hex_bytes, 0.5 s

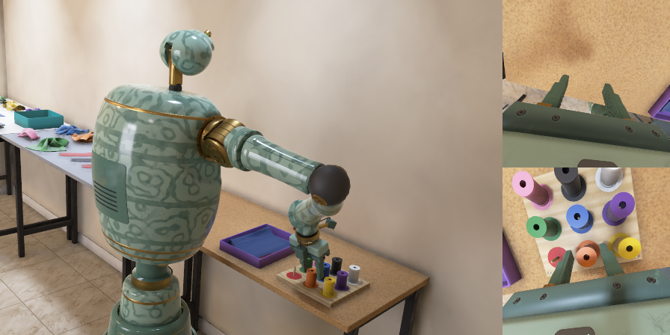R 239 710 1396, 24 94 23, 70 0 -72, 47. L -193 597 1959, 1 100 0, 76 -1 -65, 60. Base. Camera 754, 2 28 96, 100 -8 0

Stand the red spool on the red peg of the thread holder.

90E75C6D58008008008CC800800800800800800741800800800
